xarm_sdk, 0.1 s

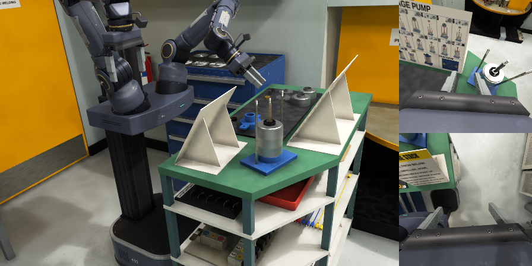R 344 -402 1217, 0 0 -100, 0 -100 0, 110. L 590 -9 1097, 73 11 -68, 15 -99 0, 42. Base. Camera 1067 -1106 1453, -52 75 -42, 84 54 -7
right.set_servo_cartesian([343.6, -401.9, 1216.7, -179.9, 0.1, -0.1])
right.set_gripper_position(850)
left.set_servo_cartesian([590.4, -9.0, 1097.3, 179.6, -47.3, 8.8])
left.set_gripper_position(325)
base.move(0.0, 0.0, 0.0)

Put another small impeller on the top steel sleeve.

right.set_servo_cartesian([343.4, -401.8, 1216.9, -180.0, 0.0, -0.1])
left.set_servo_cartesian([580.9, 50.6, 1088.5, 179.8, -46.9, 17.1])
base.move(0.1, -0.1, 0.0)
